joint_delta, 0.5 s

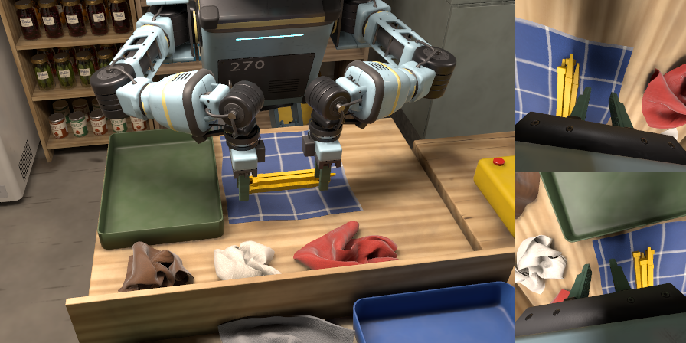R joints 117 25 -79 86 86 -100 -30, 562 -120 87, 0 -2 -100, -100 0 0, 34. L joints 115 19 -81 89 86 -98 -21, 530 60 66, -1 0 -100, 100 0 -1, 34. Torso joints 367. Base. Camera 1441 -201 832, -78 10 -62, 14 99 -1

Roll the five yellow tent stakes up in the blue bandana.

R478444474464478536520500 L485492492427478522434501 T501
